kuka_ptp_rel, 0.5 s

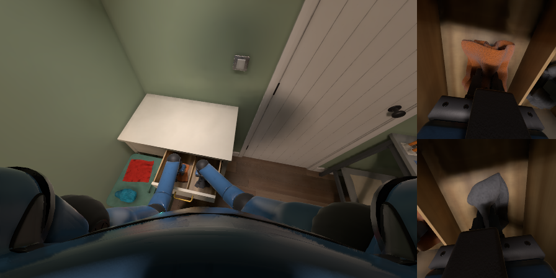R joints -40 12 56 0 -69 51, 382 41 682, 0 0 -100, -18 -98 0, 15. L joints -1 0 73 0 -73 -9, 413 207 687, 0 0 -100, -18 -98 0, 23. Torso joints 737. Base. Head 1 58. Camera 99 2 1649, 53 1 -85, 2 -100 0

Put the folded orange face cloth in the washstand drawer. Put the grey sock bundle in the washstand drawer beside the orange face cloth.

R: PTP_REL {A1 0.03, A2 -3.54, A3 13.27, A4 0.00, A5 -9.71, A6 0.02}
R: GRIP(76.5)
L: PTP_REL {A1 -0.10, A2 -2.62, A3 11.25, A4 -0.06, A5 -8.68, A6 0.38}
L: GRIP(77.6)
